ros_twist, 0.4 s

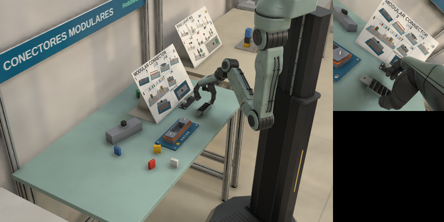R 68 -405 79, 0 0 -100, 36 -93 0, 63, tips 19 15 149, 31 97 150, 8 97 150, -13 49 79. Base. Camera 1388 1144 1335, -47 -69 -55, -82 57 -1

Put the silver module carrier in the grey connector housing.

twist: {linear: {x: 0.001, y: 0.002, z: -0.076}, angular: {x: 0.00, y: 0.00, z: 0.00}}
gripper: {position: 0.050}
thumb: {thumb_x: 0.000, thumb_y: 0.016, thumb_z: 0.000}
index: {index_x: 0.000, index_y: -0.018, index_z: 0.000}
middle: {middle_x: 0.000, middle_y: -0.020, middle_z: 0.000}
ring: {ring_x: 0.000, ring_y: 0.000, ring_z: 0.000}
cmd_vel: {linear: {x: 0.000, y: 0.000}, angular: {z: 0.000}}
